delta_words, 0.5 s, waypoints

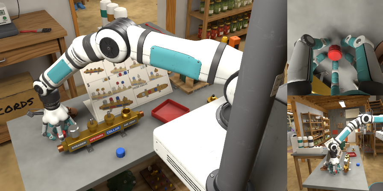R -379 765 793, 0 100 0, 77 0 64, 53, tips 0 -35 146, 33 -10 146, 20 28 146, -20 28 146, -33 -11 146. Base. Camera 783, -2 59 81, 100 4 0

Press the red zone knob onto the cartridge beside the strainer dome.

R left 1 tipaway 0 close 8t500503500i497501500m498497500r502497500l503501500 B500500500
